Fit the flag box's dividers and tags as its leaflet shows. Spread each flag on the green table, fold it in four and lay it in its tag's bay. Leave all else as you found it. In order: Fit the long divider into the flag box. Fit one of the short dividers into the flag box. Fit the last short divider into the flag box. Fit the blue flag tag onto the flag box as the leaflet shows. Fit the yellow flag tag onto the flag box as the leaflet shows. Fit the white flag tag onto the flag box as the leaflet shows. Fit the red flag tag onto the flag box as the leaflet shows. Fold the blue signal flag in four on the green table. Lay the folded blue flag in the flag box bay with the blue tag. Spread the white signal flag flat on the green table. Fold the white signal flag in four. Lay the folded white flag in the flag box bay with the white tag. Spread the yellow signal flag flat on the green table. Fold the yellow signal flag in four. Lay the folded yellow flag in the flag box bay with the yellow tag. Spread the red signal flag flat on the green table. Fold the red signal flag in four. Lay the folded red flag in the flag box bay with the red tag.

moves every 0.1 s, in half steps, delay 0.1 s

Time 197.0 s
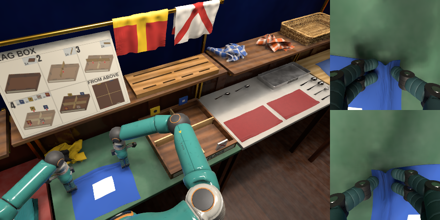C545 R449749397500600500549500413014t500484645i512515646m488515647e517660389 L392749364500600500451500587015t500515645i512483646m488483646e367685294

Rt500505500i500496500m500494500 L500506500t500496500i500503500m500504500
R502506499t500505500i500496500m500494500 Lt500496501i500503501m500504501
Rt500505500i500496500m500494499 Lt500496501i500503501m500504501
Rt500505500i500496500m500494499 Lt500495500i500504500m500504500
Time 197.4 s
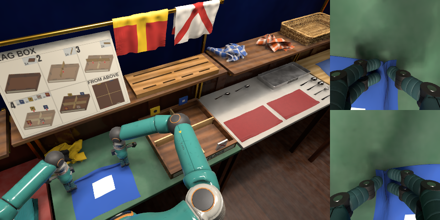C545 R449749397500600500549500413003t500490645i512510646m488508647e517660389 L392749364500600500451500587006t500510646i512486647m488488647e367685294

Rt500504500i500496500m500495500 Lt500494500i500505500m500505500
R502508499t500505500i500496500m500495500 L499506498t500494500i500505500m500505500
R502508499t500499500i500495500m500494500 Lt500495500i500504500m500505500
R502508499t500500499i500495500m500498499 L499506498t500500499i500505500m500506500
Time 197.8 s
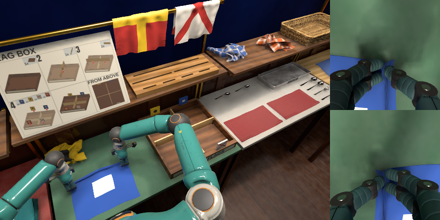C545 R449749397500600500549500413000t500491646i512507647m488506648e517660389 L392749364500600500451500587000t500506647i512490647m488491647e367685294

R502506499t500500499i500494500 Li500506500m500507499
Ri500494499 Li500506499m500508499
Rt500511495i500493496m500490496 Li500507499m500502499
Rt500522489i500486492m500482492 Lt500493497i500505497m500505497
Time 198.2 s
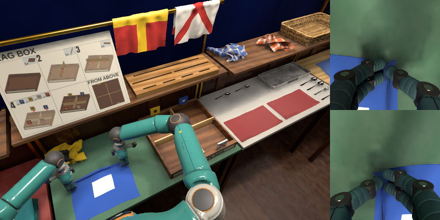C545 R449749397500600500549500413000t500490646i512503647m488504647e517660389 L392749364500600500451500587000t500509646i512494647m488495648e367685294

Rt500528483i500480488m500477487 L496504501t500482491i500512493m500513493
Lt500473484i500519489m500521489
R502506499 Lt500471482i500522488m500523487
L499504498
R503506501 L499506498i500521489m500522488
Lt500473483
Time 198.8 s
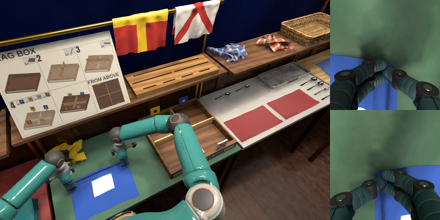C545 R449749397500600500549500413000t500492645i512503646m488503646e517660389 L392749364500600500451500587000t500507645i512496646m488496646e367685294

R503508501 L497506499
L497508499
hold
hold
hold
L497506499
hold
R503506501
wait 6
R503508501
hold
hold
hold
R503506501
hold
hold
R504498499 L499498496
R504488494 L502488493
R505476492 L503476490
